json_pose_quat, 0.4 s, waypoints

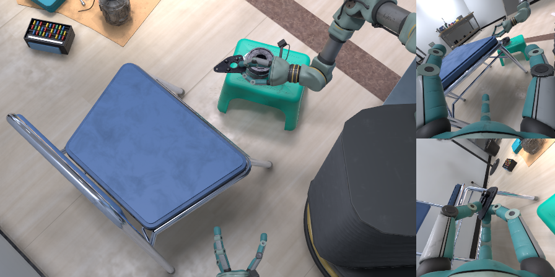R 468 -476 377, 95 -26 -14, -13 6 -99, 4, tips 0 -16 145, 4 5 145, -6 5 142. L 542 98 473, -1 -100 -7, -100 1 1, 142, tips 0 82 147, 71 -41 147, -71 -41 147. Camera 622 384 1878, -2 -38 -92, -100 4 0
{"right": {"position": [0.468, -0.476, 0.377], "rotation": [0.404, -0.450, 0.607, -0.516], "gripper": 0.004, "thumb": [0.000, -0.016, 0.145], "index": [0.004, 0.005, 0.145], "middle": [-0.006, 0.005, 0.142]}, "left": {"position": [0.542, 0.098, 0.473], "rotation": [0.487, 0.516, -0.519, 0.477], "gripper": 0.142, "thumb": [0.000, 0.082, 0.147], "index": [0.071, -0.041, 0.147], "middle": [-0.071, -0.041, 0.147]}}

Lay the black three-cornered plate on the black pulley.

{"right": {"position": [0.381, -0.538, 0.334], "rotation": [0.270, -0.313, 0.696, -0.587], "gripper": 0.032, "thumb": [-0.001, 0.016, 0.123], "index": [-0.022, -0.022, 0.115], "middle": [0.022, -0.013, 0.114]}, "left": {"rotation": [0.487, 0.515, -0.519, 0.477]}}
